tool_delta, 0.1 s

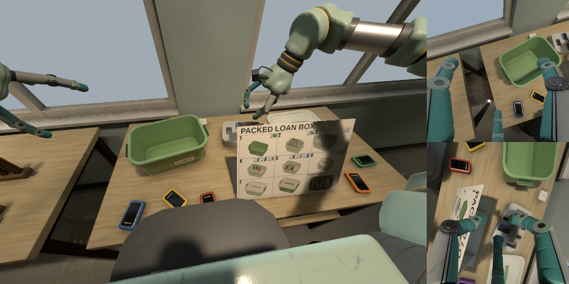R 143 302 407, -35 94 0, 9 3 100, 45, tips 0 -31 146, 26 15 146, -26 15 146. L -392 199 306, 7 79 61, 93 -28 25, 142, tips 0 82 147, 71 -41 147, -71 -41 147. Base. Head -9 49. Camera 1393, 0 75 66, 100 0 0

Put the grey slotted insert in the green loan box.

R473564540498482499500t500500500i500500501m500500501 L500500500 B500500500
